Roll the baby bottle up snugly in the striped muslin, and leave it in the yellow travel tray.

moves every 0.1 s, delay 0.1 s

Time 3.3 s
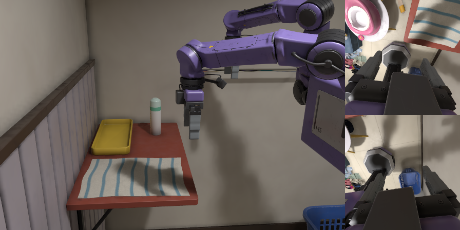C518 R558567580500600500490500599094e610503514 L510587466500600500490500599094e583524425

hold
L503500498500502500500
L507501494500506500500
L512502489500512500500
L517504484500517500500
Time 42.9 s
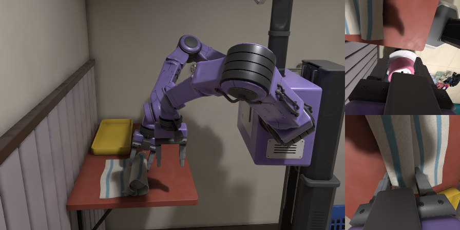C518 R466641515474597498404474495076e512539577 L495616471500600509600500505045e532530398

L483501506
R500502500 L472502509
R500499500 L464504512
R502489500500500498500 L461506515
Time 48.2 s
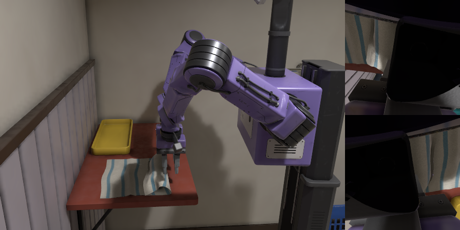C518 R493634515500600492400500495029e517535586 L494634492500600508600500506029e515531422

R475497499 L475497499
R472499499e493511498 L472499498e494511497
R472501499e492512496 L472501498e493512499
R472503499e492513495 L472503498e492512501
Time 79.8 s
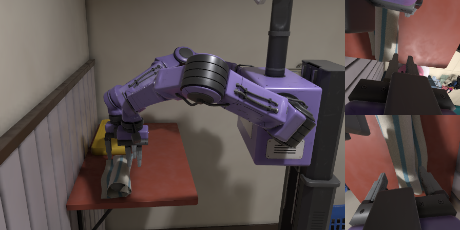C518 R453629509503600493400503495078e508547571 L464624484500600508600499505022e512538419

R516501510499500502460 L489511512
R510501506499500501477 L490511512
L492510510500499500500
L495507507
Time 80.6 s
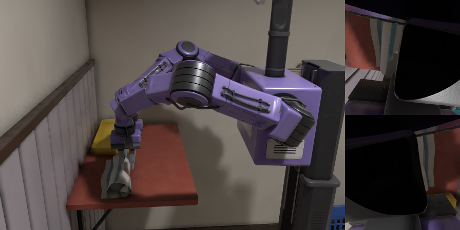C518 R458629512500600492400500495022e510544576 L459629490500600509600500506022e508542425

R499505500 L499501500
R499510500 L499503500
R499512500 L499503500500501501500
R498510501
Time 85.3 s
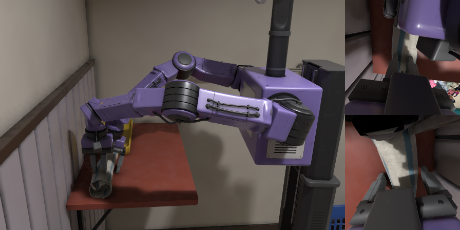C518 R434642513474597499404474495061e506554563 L435632489499600508600501505022e501555437

hold
hold
R500501500500500500492
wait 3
L500489495501500500538
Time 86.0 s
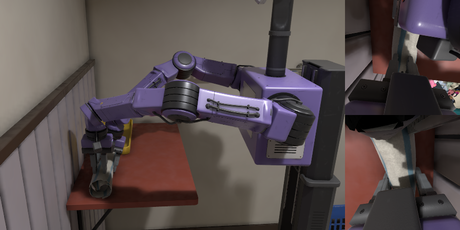C518 R434642513474597499404474495057e506554563 L435632489499600508600500505022e501555437

L502474489e505486484
L515465481e511474469
L532468476500500500500e517469459
L547476477e523467454
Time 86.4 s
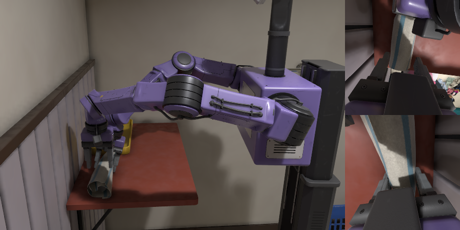C518 R434642513474597499404474495057e506554563 L440622483499600509600501505060e505547428

R500498500 L554484480e525471456
R500488500 L559490485e527475460
R499475501 L561493487e527480464
R499459502 L562495488e528483467
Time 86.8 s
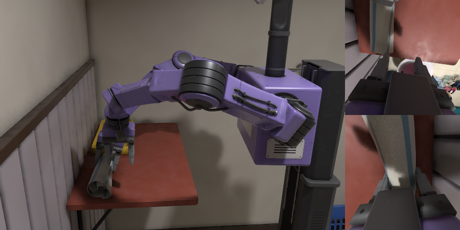C518 R434638513474597499404474494057e506552564 L460618477498600509600501505060e515538412

R499447505e507478512 L562496489e528486469
R497445515 L562498490e528489472
R494451527 L561499491e527491474
R491465542 L555499492e524494478
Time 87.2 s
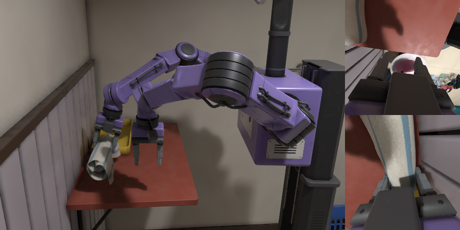C518 R433620518474597499404474494057e509544570 L483616473498600509600501505060e526533401

R489477552 L546500494e520496483
R487489559 L529500496
R487496560500499500500
R486499561500499501500
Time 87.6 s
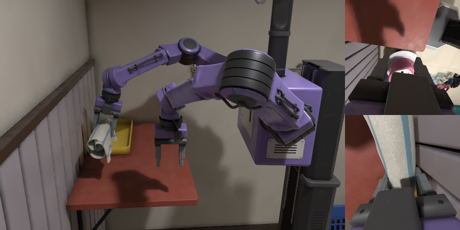C518 R428613538474597498404474494057e512542582 L495616471499600509600501505060e531532396

R486500561 L500501500
R487500561500500502500
R488500560e506512527
R487500560500499502500
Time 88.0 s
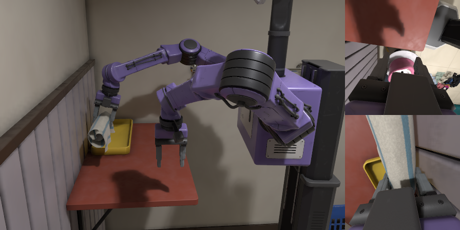C518 R423613560472596498404472493057e515545593 L495616471499600509600500505060e531532396

R487500560
R486501561
R487503560
R487507558
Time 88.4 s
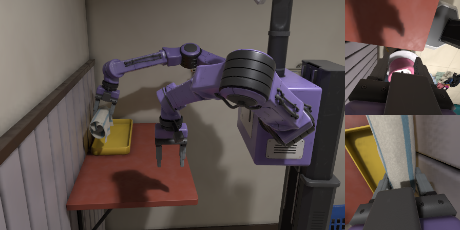C518 R418614583472596498404472493057e516550599 L495616471499600509600500505060e531532396

R488510555500500501500
R490511546
R493509535
R497506519
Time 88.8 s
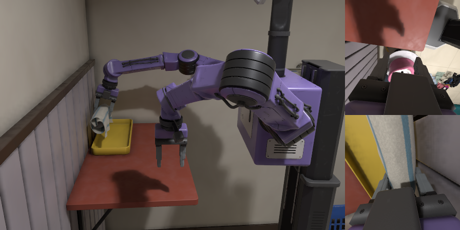C518 R414618601471596497405471492057e514557599 L495616471499600509600500505060e531532396

R499502507
hold
hold
hold
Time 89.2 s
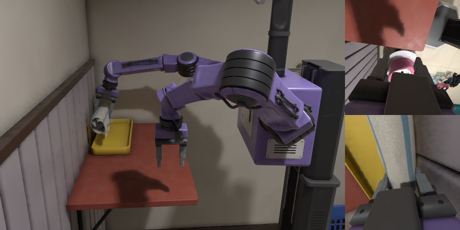C518 R414619603471596498405471492057e513558599 L495616471499600509600500505060e531532396

hold
hold
R500498499
hold
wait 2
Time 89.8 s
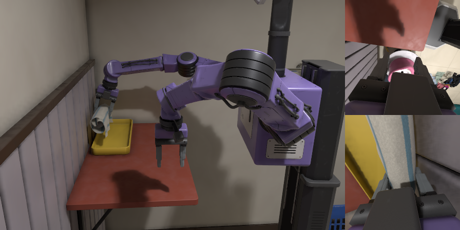C518 R414618602471596498405471492057e513558599 L495616471499600509600500505060e531532396

R501499500
R501501500
R503510500
R506520500
R512527501500500499500e507506515
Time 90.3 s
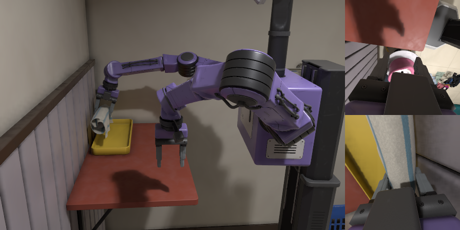C518 R415622602471596498405471492057e514559600 L495616471499600509600500505060e531532396

R517528502500500498500
R519525502499500498500
R519521501499500498500
R519518501
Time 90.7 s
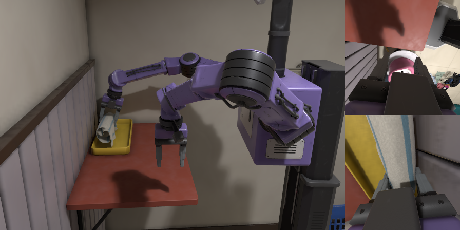C518 R421631603473596497404473493057e518560606 L495616471499600509600500505060e531532396

R519517501500500497500
R519516501500500494500
R520516501501500490500
R519513501501500488500
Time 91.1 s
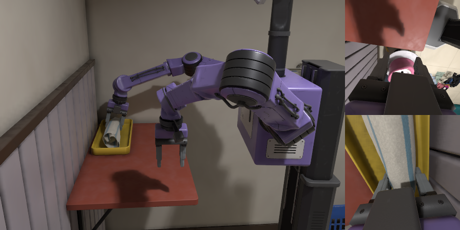C518 R428638603480598498402480493057e520560609 L495616471499600509600500505060e531532396

R516508501501500487500
R511503501
hold
R502499500500500499500
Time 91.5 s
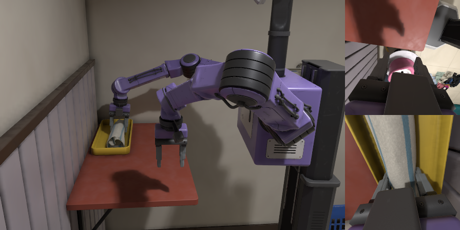C518 R432640604491600499401491492057e518561607 L495617471499600509600500505060e531532396

hold
hold
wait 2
R500500500
R500501500
